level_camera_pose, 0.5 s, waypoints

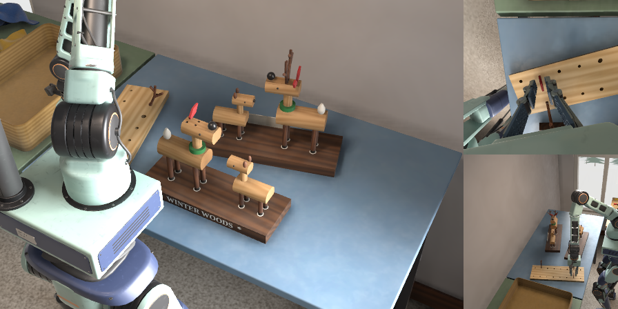R -418 1138 1263, -3 100 3, 27 -2 96, 23. Base. Camera 1208, -1 68 73, 100 2 0
R395785566497600503527498596023 B500500500

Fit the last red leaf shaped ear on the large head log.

R395791566
